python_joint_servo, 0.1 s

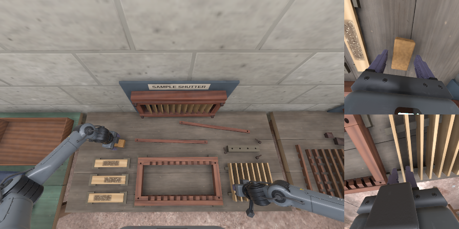R joints 23 77 -98 120 -20 -40 105, 119 -356 88, 0 0 -100, 0 -100 0, 23. L joints 19 47 -48 78 -59 -35 -3, 374 360 40, 0 0 -100, 99 -12 0, 72. Torso joints 636. Base. Head 0 69. Camera 216 0 944, 36 0 -93, 0 -100 0
right.servo_j([0.396, 1.352, -1.703, 2.087, -0.353, -0.698, 1.830])
right.gripper.move(0.023)
left.servo_j([0.323, 0.819, -0.833, 1.370, -1.028, -0.613, -0.060])
left.gripper.move(0.072)
torso.move(0.636)
base.move(0.000, 0.000, 0.000)
head.move(-0.002, 1.200)

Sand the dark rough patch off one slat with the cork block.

right.servo_j([0.396, 1.350, -1.703, 2.087, -0.354, -0.699, 1.831])
left.servo_j([0.327, 0.789, -0.855, 1.301, -0.973, -0.601, -0.121])
